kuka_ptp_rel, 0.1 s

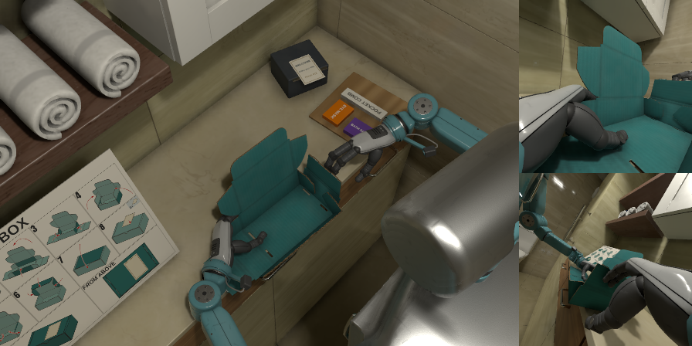R joints 4 38 0 97 109 -69 -66, 395 -220 932, 6 63 -78, 43 69 59, 72, tips 15 3 124, 22 90 125, 4 90 125. L joints 18 9 -20 74 96 -45 -37, 482 1 875, -6 -87 -49, -88 28 -39, 46, tips 28 -17 124, 21 -78 125, 4 -78 126. Torso joints 361. Base. Camera 30 366 2010, 40 -35 -84, -71 -71 -4

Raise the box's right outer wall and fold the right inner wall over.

R: PTP_REL {A1 1.50, A2 -0.28, A3 -1.32, A4 -0.03, A5 -0.86, A6 -0.12, A7 0.12}
R: GRIP(63.0)
R: SET_thumb({thumb_x 0.0, thumb_y 5.0, thumb_z 0.0})
R: SET_index({index_x -0.5, index_y -5.7, index_z 0.0})
R: SET_middle({middle_x 0.0, middle_y -4.1, middle_z 0.0})
L: PTP_REL {A1 0.03, A2 -0.01, A3 0.01, A4 -0.06, A5 0.02, A6 -0.02, A7 -0.03}
L: GRIP(60.3)
